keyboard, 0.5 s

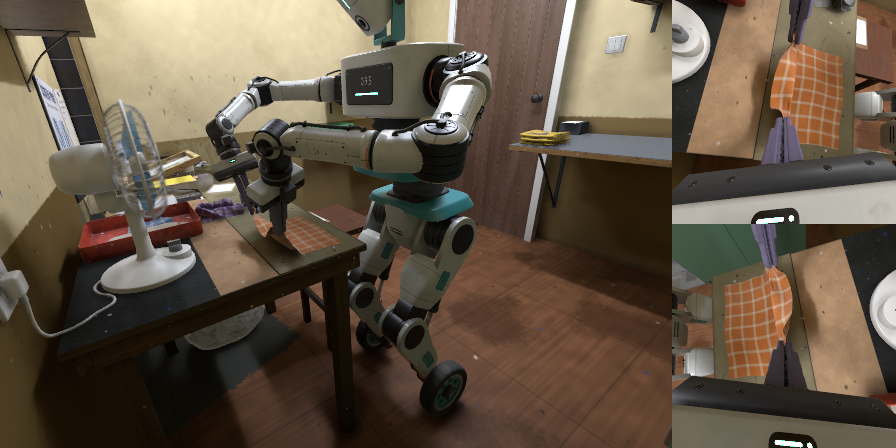R -262 307 890, 33 89 -32, -93 25 -27, 3. L -160 305 734, -15 89 43, 64 -24 73, 2. Base. Camera 1134, -2 38 93, 100 6 0

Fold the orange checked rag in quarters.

R> d25 r4 w18 k13 q10 j5 L> d27 r4 w16 i1 e10 j14
